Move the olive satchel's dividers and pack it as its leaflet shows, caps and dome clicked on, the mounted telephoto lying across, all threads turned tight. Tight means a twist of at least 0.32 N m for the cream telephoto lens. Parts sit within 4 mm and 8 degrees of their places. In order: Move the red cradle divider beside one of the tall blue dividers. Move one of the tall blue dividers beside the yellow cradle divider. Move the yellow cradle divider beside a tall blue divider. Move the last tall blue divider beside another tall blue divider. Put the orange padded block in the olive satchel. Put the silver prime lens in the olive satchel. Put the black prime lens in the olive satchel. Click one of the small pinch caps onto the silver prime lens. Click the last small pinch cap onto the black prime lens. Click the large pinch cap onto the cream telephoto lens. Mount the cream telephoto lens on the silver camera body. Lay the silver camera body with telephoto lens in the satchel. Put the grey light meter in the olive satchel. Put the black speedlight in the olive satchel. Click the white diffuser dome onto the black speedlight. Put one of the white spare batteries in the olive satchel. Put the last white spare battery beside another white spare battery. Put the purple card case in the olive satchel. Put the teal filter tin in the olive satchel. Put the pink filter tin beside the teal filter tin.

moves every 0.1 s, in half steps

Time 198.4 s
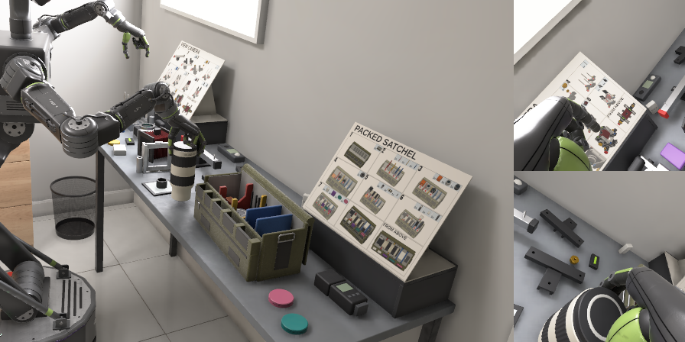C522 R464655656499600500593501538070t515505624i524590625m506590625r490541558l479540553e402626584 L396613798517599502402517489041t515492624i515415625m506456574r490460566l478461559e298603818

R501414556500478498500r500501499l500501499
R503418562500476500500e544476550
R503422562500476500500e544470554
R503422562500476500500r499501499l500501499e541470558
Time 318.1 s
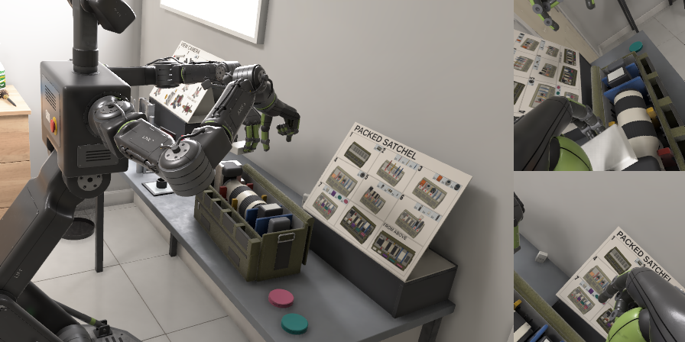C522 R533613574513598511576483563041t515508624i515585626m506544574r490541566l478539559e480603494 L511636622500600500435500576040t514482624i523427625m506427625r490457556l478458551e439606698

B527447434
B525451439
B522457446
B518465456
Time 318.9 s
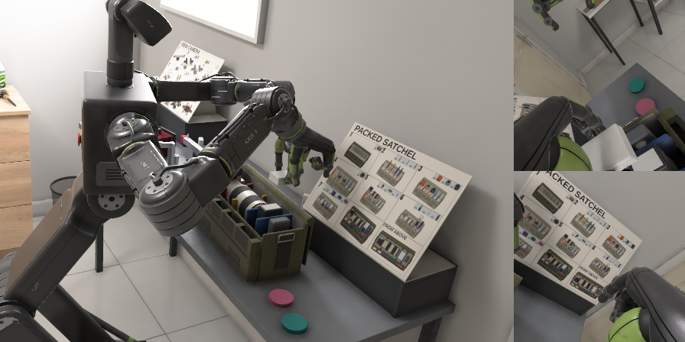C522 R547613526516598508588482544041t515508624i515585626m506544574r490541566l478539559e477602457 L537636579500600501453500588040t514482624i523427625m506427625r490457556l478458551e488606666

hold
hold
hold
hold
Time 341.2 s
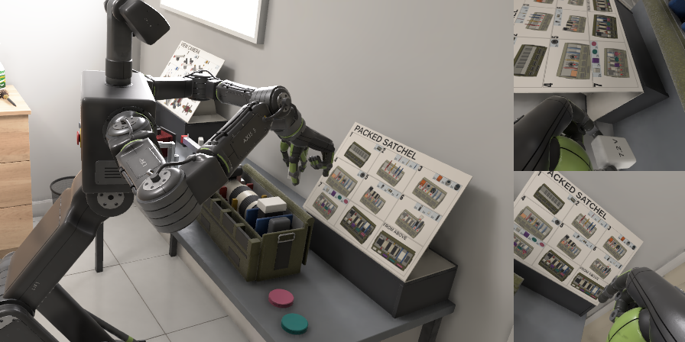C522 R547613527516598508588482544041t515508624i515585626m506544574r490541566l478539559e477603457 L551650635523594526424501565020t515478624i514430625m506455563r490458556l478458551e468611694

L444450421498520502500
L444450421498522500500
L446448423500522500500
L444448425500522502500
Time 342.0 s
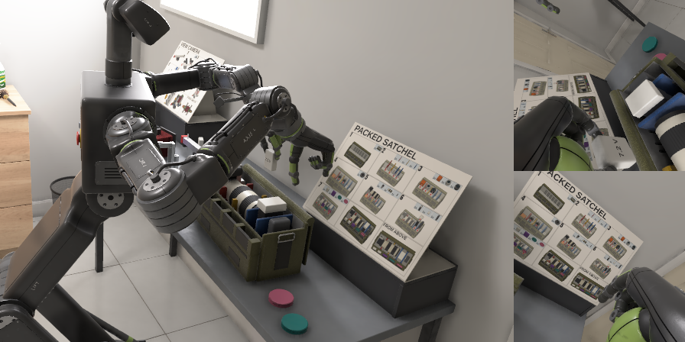C522 R547613527516598508588482544041t515508624i515585626m506544574r490541566l478539559e477603457 L527630601530594518448500585020t515478624i514430625m506455563r490458556l478458551e476599685

L457462444500516500500e519470469
L474476470e509480483
L491490491e502492496
hold
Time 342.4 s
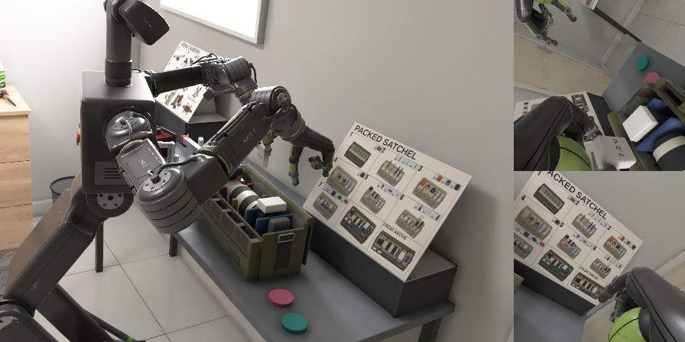C522 R547613526516598508588482544041t515508624i515585626m506544574r490541566l478539559e477603457 L522625594531594516454500589020t515478624i514430625m506455563r490458556l478458551e479595681

hold
B499501500
B495506500
B486517499
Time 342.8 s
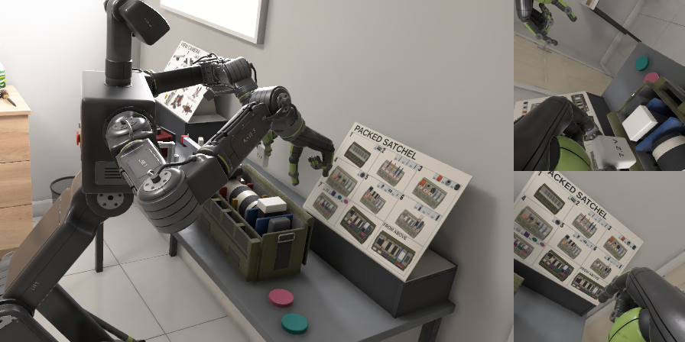C522 R547613527515598508588483544041t515508624i515585626m506544574r490541566l478539559e476603458 L522625594530594516454500589020t515478624i514430625m506455563r490458556l478458551e477595682

B476529498
Lt500482496r499499499 B469539497
L485492511498500498500 B465543497
B464544497
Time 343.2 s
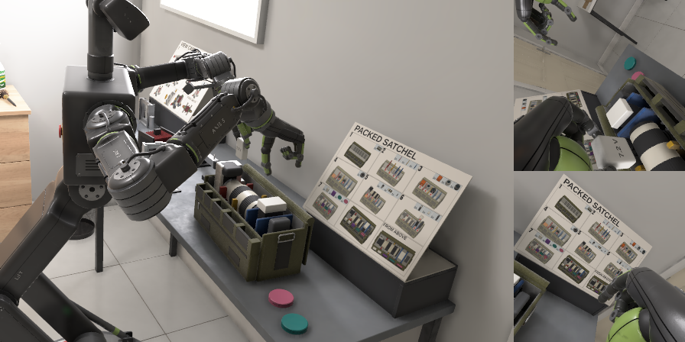C522 R529612538516598508588482544041t515508624i515585626m506544574r490541566l478539559e459603469 L504625605531594515455501589020t515478624i514430625m506455563r490457556l478458551e461595694

L504500496 B468539498
B474532498
B483520499
B493509499
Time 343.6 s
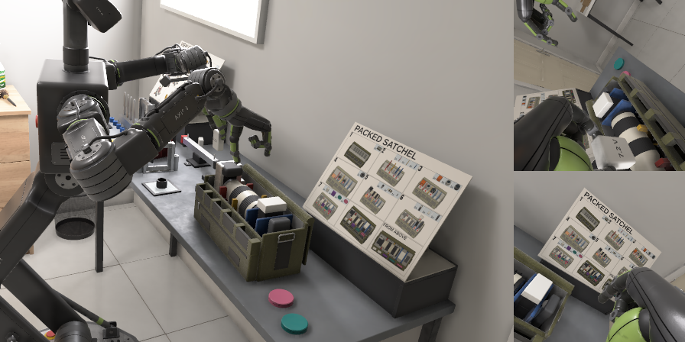C522 R513612548516598507588482543041t515508624i515585626m506544574r490541566l478539559e443603478 L489624615531594515455501589020t514478624i514430625m506455563r490457556l478458551e448595702

hold
hold
hold
hold
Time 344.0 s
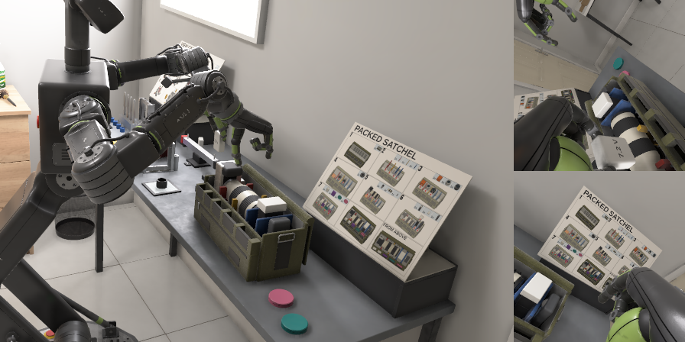C522 R515613546516598508589483543041t515508624i515585626m506544574r490541566l478539559e443603479 L491625614531594515455500589020t514478624i514430625m506455563r490457556l478458551e448595702

hold
hold
hold
hold
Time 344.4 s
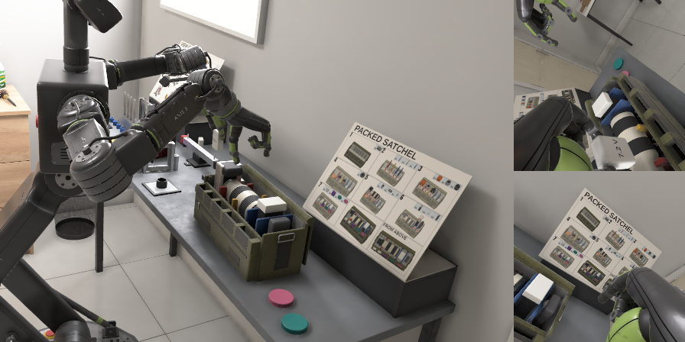C522 R514613547516598508588482543041t515508624i515585626m506544574r490541566l478539559e443603479 L490625615531594515455501589020t514478624i514430625m506455563r490457556l478458551e447595703

hold
L498518502
L496540502
L496560502
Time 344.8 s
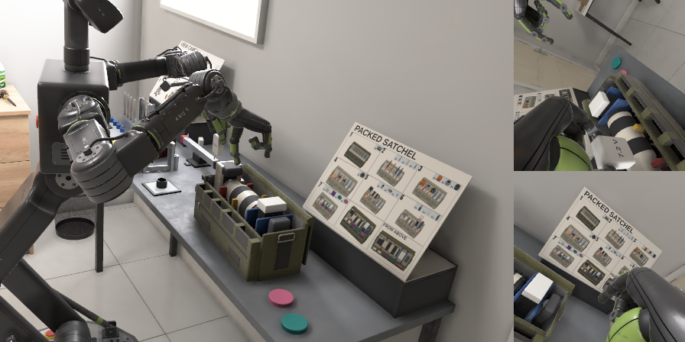C522 R514613547516598508589482543041t515508624i515585626m506544574r490541566l478539559e443603479 L490629614531594515455500590020t514478624i514430625m506455563r490457556l478458551e448598703

L498572502
L498582502
L498582502502500500500
L496574500
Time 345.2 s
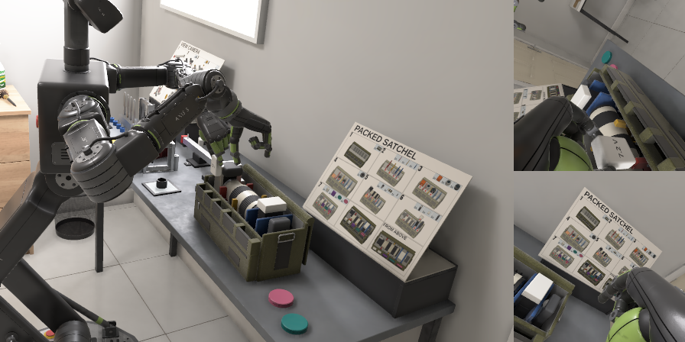C522 R514613547516598508589482543041t515508624i515585626m506544574r490541566l478539559e443603479 L490646614531594515455500590020t514478624i514430625m506455563r490457556l478458551e448608704

L496560500
L496534500
L498510502
hold
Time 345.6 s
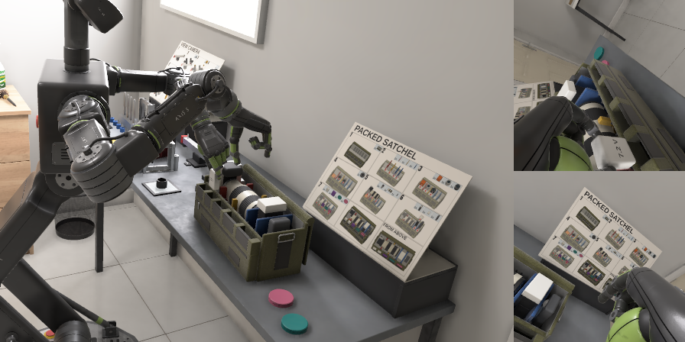C522 R514613547516598508589482543041t515508624i515585626m506544574r490541566l478539559e443603479 L490655614531594515456500590020t514478624i514430625m506455563r490457556l478458551e448613704

hold
L496510498498502500500e500502500
L494526496
L494536497
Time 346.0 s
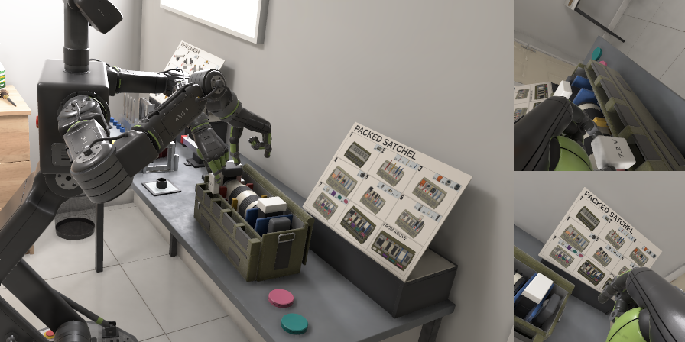C522 R514613547516598508589482543041t515508624i515585626m506544574r490541566l478539559e443603479 L490659613531594514456501590020t514478624i514430625m506455563r490457556l478458551e447614704

L494540499
L496540502
L498536502
L498526502
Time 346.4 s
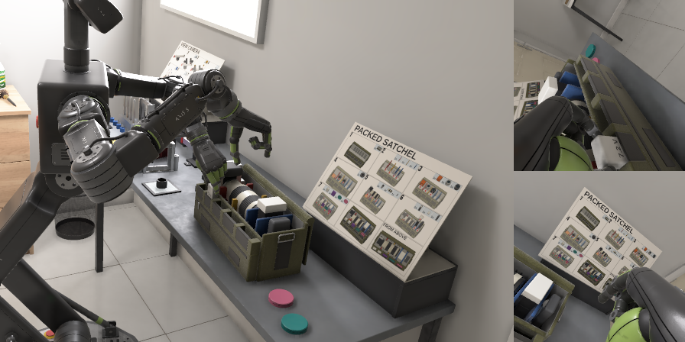C522 R514613547516598508589482543041t515508624i515585626m506544574r490541566l478539559e443603479 L489667613531594514456501590020t514478624i514430625m506455563r490457556l478458551e447620704

L498516502
hold
hold
hold
L498500502t502483496i503517496
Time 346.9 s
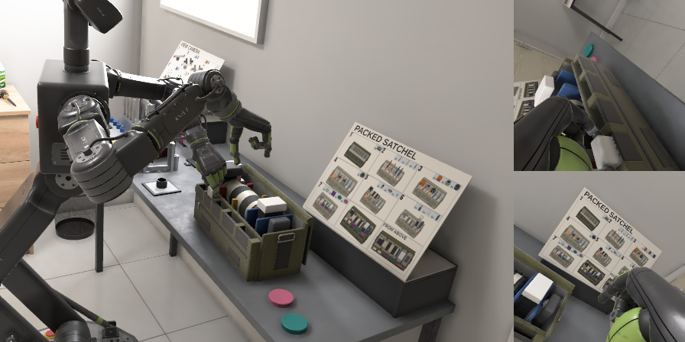C522 R514613547516598508589482543041t515508624i515585626m506544574r490541566l478539559e443603479 L489669613531594514456501590020t514478624i514430625m506455563r490457556l478458551e446622704

Lt501492499i501508499
Lt500501500i500499500
Lt500503500i500498500
Lt500504500i500496500
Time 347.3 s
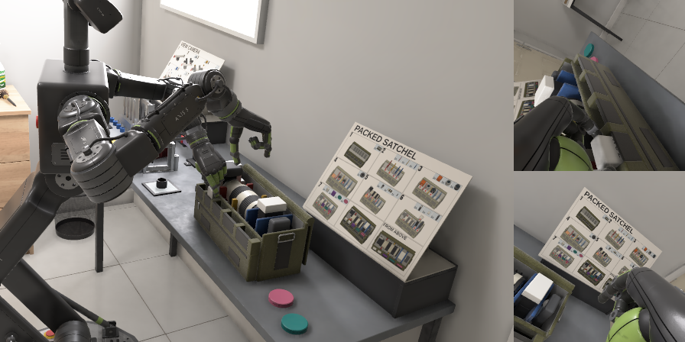C522 R514613547516598508589482543041t515508624i515585626m506544574r490541566l478539559e443603479 L489669613531594514456501590022t514479624i514429626m506455563r490457556l478458551e446622704

Lt500505500i500495500m500501503r500502502l500501502
Lt501503500m500501506r500501504l500501503
Lr501503505l501502506
Lt501500500i501500500m500500506r500501506l501501504
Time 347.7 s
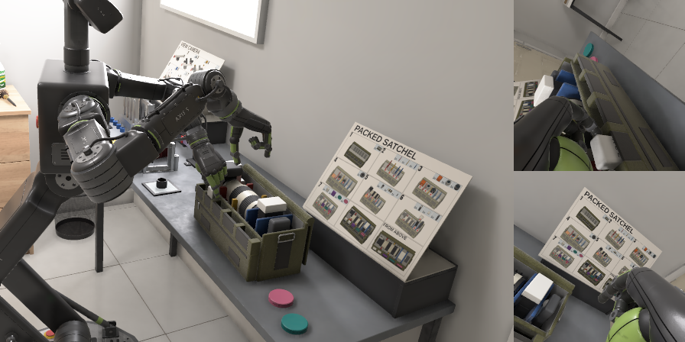C522 R514613547516598508589482543041t515508624i515585626m506544574r490541566l478539559e443603479 L489669613531594514456501590028t514483624i514423626m506456568r490459559l478460554e446622704

L498488502m500500506r500500504l500500503
L498474502r500499503l500500502
L498460502m500500503r500500502
L496452500r500500502
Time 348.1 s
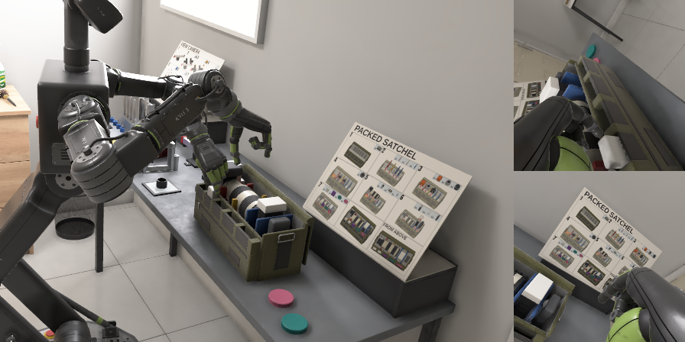C522 R514613547516598508589482543041t515508624i515585626m506544574r490541566l478539559e443603479 L490664613531594514456501590028t515483624i515424626m506456573r490459564l478460558e447619704

L496446500r500500502l501500501
L498444500
L498456502e504468498
L498478502l500501501
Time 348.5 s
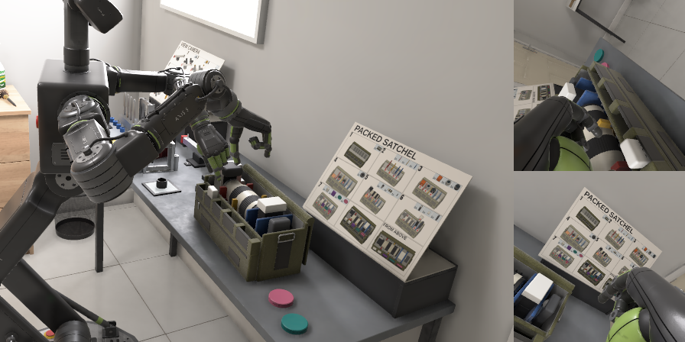C522 R514613547516598508589482543041t515508624i515585626m506544574r490541566l478539559e443603479 L489654613531594514456501590028t515483624i515424626m506456574r490459566l479460559e448612704

hold
hold
L498494500t500499500i500502500
L498472500t500495500i500505500
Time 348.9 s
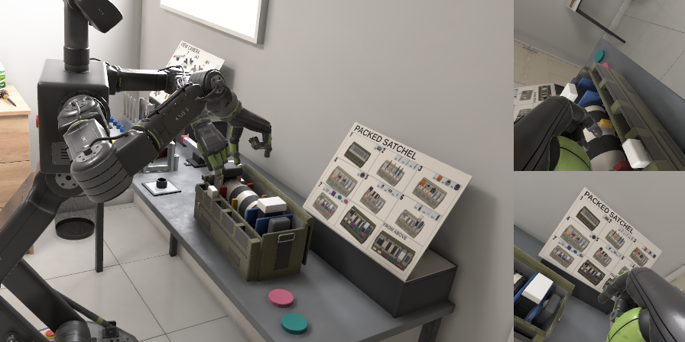C522 R514613547516598508589482543041t515508624i515585626m506544574r490541566l478539559e443603479 L489653613531594514456501590028t515483624i515424626m506456574r490459566l479461560e448612704

L498444502
L497420512498498500500i500504500
L494414528500494500500t501491499i501509498m500500498r500500498l500500498
L491446561502488502500t500498499i500504499m499500500r500501500l501500500
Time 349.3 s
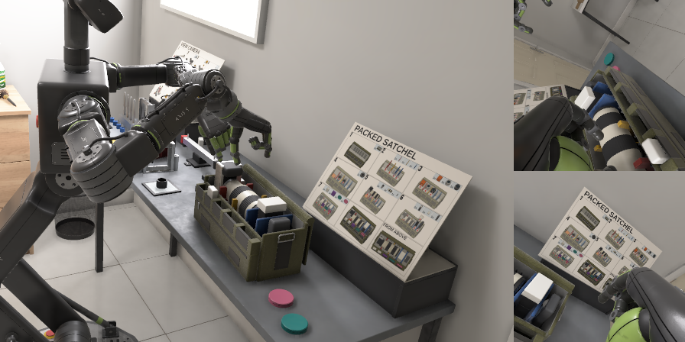C522 R514613547516598508589482543041t515508624i515585626m506544574r490541566l478539559e443603479 L489639616531594515454501589019t515477624i516430625m506456574r490459566l478461559e447603705

L488488591502482502500t500501500i499498500m500500501r500500501
L485514605504478502500i499495501r500500501l500500501e440504565
L485522607504476504500e437502559
L487526605504478504500
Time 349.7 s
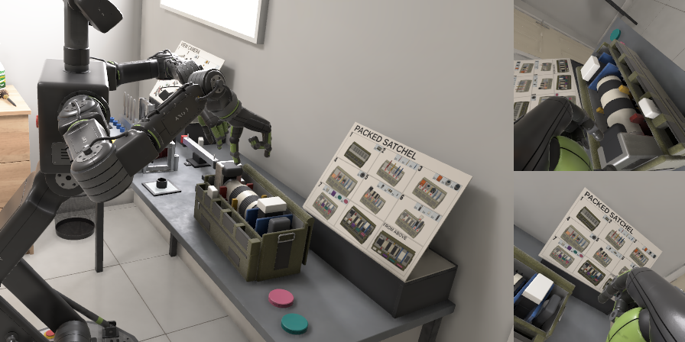C522 R514613547516598508589482543041t515508624i515585626m506544574r490541566l478539559e443603479 L487639637526594521441498581020t515478624i515429625m506457574r490460566l479461560e434603718

L487528603504478502500
L485526603506478503500
L485526605506478504500
L485526605504478504500
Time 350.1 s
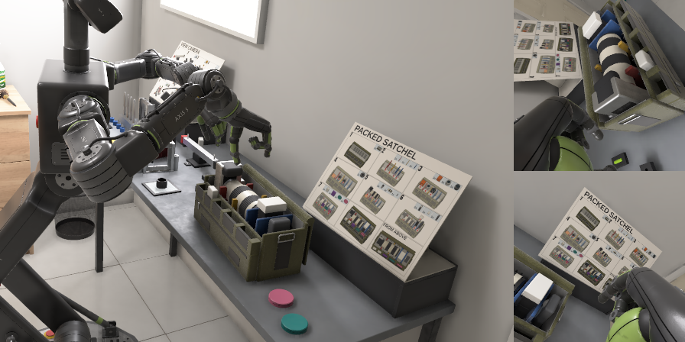C522 R514613547516598508589482543041t515508624i515585626m506544574r490541566l478539559e443603479 L484646659520594527429494570020t515478624i515429625m507456574r490460566l478461560e418607729

L487526605504476502500
L487526605504476502500
L487526605506478504500e434498520
L487526605506478504500
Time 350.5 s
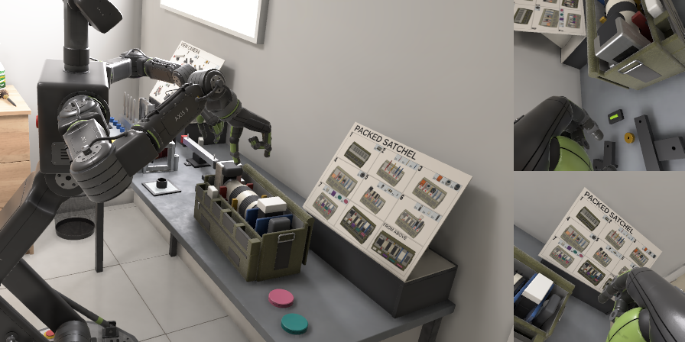C522 R514613547516598508589482543041t515508624i515585626m506544574r490541566l478539559e443603479 L482652682512594533418491557020t515478624i515429625m507456574r490460566l478461560e402608735

L487524603504478502500
L485524603504478502500
L485524605504478502500
L487524605504478502500
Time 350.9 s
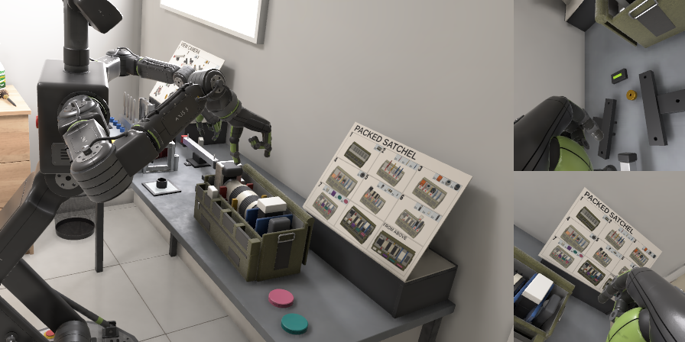C522 R514613547516598508589482543041t515508624i515585626m506544574r490541566l478539559e443603479 L480657705504593536410488542020t515478624i515429625m507456574r490460566l478461560e390609737

L487526603504478502500
L487524603506478503500
L485524603506476503500
L487524603504476502500
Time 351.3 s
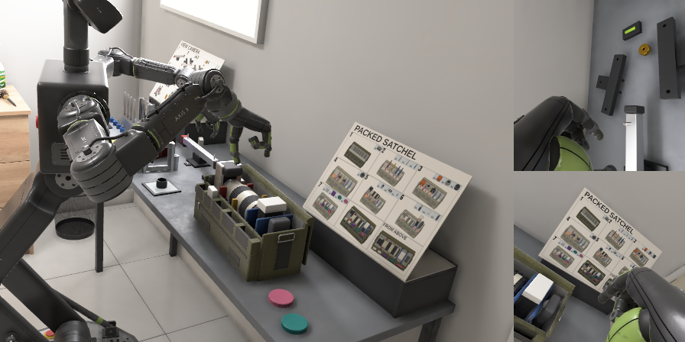C522 R514613547516598508589482543041t515508624i515585626m506544574r490541566l478539559e443603479 L477663728496592539405485526020t515478624i515429625m507456575r490460566l478461560e383610737

L487526603504478502500
L487524603504478502500e494494501
L485524603506478503500e500494500
L487524601506478503500e506506499
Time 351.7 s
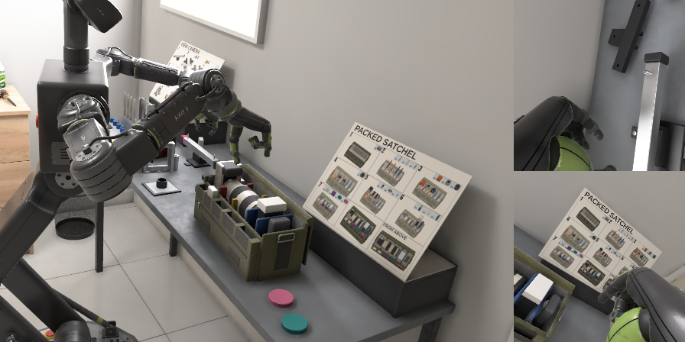C522 R514613547516598508589482543041t515508624i515585626m506544574r490541566l478539559e443603479 L475669750487591540402482509020t515478624i515429625m507456575r490460566l478461560e382610737

L487528601504478502500e512512499
L487524603504478502500e518506500
L487522601506478503500
L488520591506480503500
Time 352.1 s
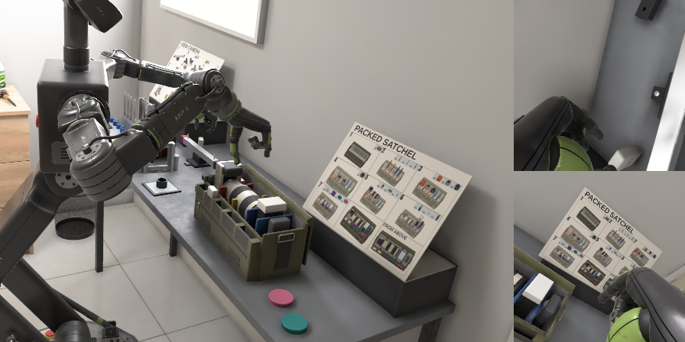C522 R514613547516598507589482543041t515508624i515585626m506544574r490541566l478539559e443603479 L472675773478589539402480492020t515478624i515429625m507456575r490460566l478461560e386612737

L490518573504484500500
L494508542502492500500
L499500512502498500500
L500496498
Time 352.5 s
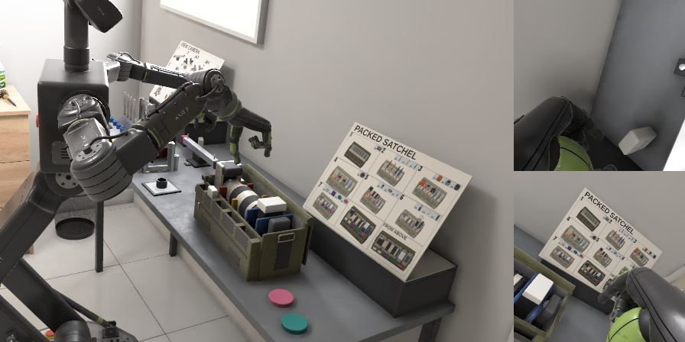C522 R514613548516598507589482543041t515508624i515585626m506544574r490541566l478539559e443603479 L471678784474589538403479485020t515478624i515429625m507456575r490460566l478461560e390613736

hold
hold
hold
hold
L500498496
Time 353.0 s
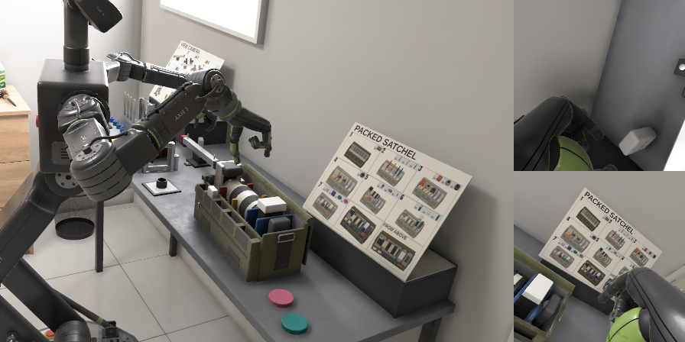C522 R514613547516598508589482543041t515508624i515585626m506544574r490541566l478539559e443603479 L471678783475589539403479485020t515478624i515429625m507456575r490460566l478461560e390613736

hold
hold
hold
L497520494500498500500
L495544488500496500500
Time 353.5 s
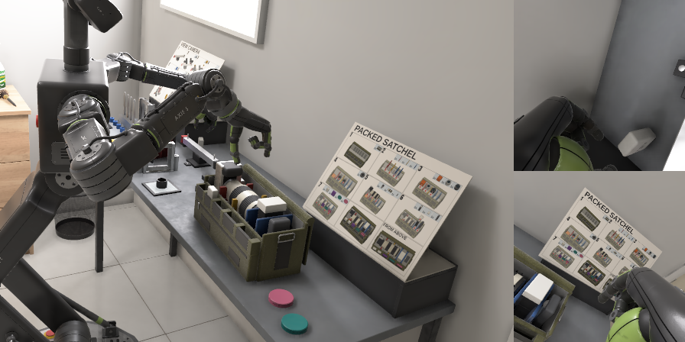C522 R514613547516598508589482543041t515508624i515585626m506544574r490541566l478539559e443603479 L471680783474589539404479484020t515478624i515429625m507456575r490460566l478461560e390614736

L497546490500496500500
L498534496
L496528500
L496522500
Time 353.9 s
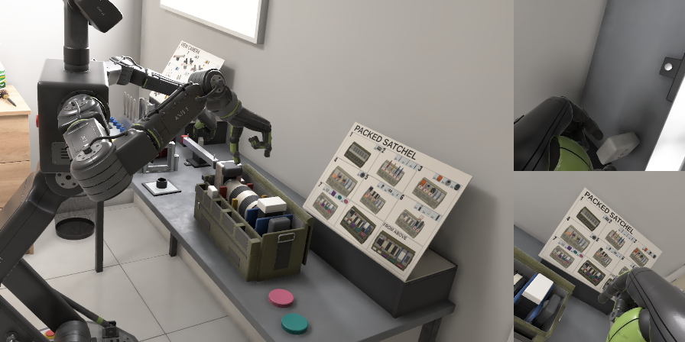C522 R514613547516598508589482543041t515508624i515585626m506544574r490541566l478539559e443603479 L471689781474589538404479482020t515478624i515429625m507456575r490460566l478461560e391617736

L498510500
L500502498
hold
hold
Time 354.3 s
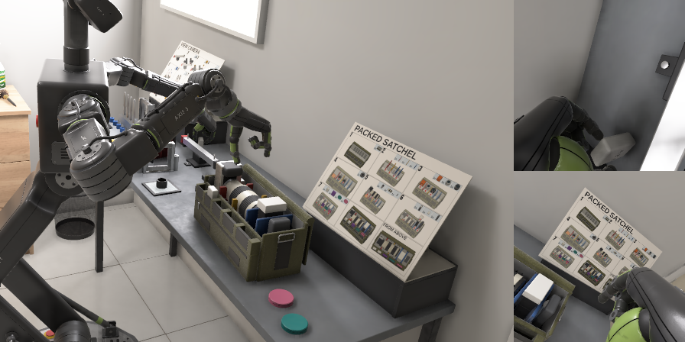C522 R514613547516598508589482543041t515508624i515585626m506544574r490541566l478539559e443603479 L471691781474589538404479482020t515478624i515429625m507456575r490460566l478461560e392617736

Lt500495500i500505500
hold
Lt500495500i500505500
Lt500496500i500505500
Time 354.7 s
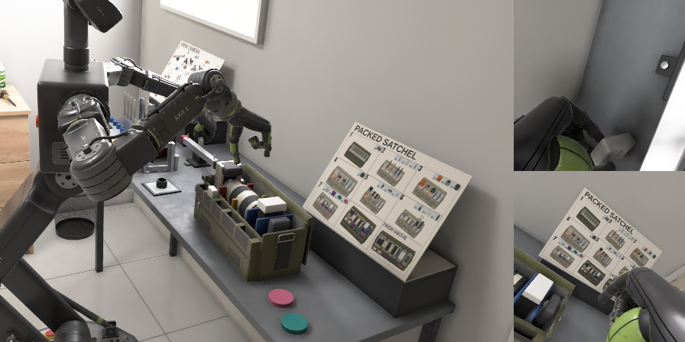C522 R514613547516598508589482543041t515508624i515585626m506544574r490541566l478539559e443603479 L471691781474589538404479482013t515473624i515434626m507457574r490460566l478461560e392617736

Lt500497500i500505500
Lt500497500i500505500
Lt500496500
Lt500498500i501504499
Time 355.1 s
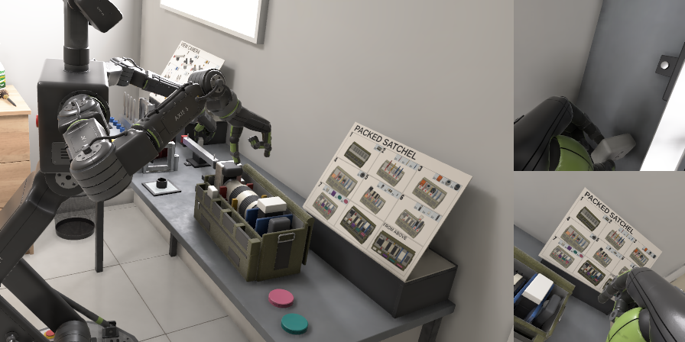C522 R514613547516598508589482543041t515508624i515585626m506544574r490541566l478539559e443603479 L471691781474589538404479482009t515471625i515437626m507456575r490460566l478461560e392617736

Lt500493498i501509497m500500498r500500498l501499498
Lt501488496i502514495m500500497r500500497
Lt501486495m500500497r500500497l501500497
Lt501486496i502514496m500500497r500500497l501500498
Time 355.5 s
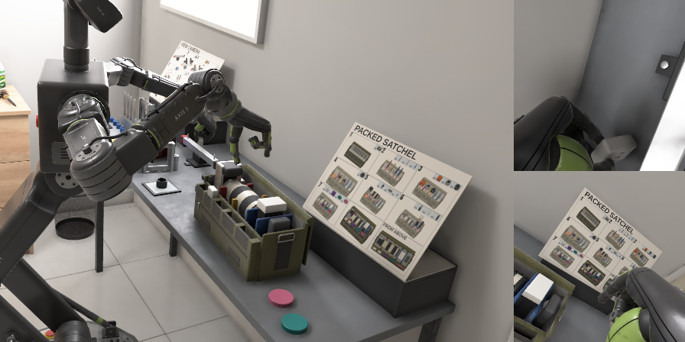C522 R514613547516598508589482543041t515508624i515585626m506544574r490541566l478539559e443603479 L471691781474589538404479482007t515469624i515439625m507456572r490460563l479461557e392617736

Lm500500497r500500497l500500498
Lm500500497r500500497l500500498
Lm500500497r500500497l500500498
L498492500
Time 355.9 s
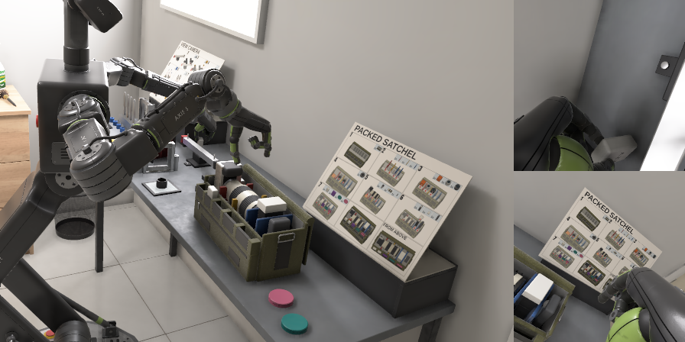C522 R514613547516598508589482543041t515508624i515585626m506544574r490541566l478539559e443603479 L471690781474589538404479482007t515469624i515439626m507456568r490460560l479460554e392617736

L498470498m500500497r500499497l500499498
L498442498
L498416496500502500500m500500497l500499498
L499406490500504500500
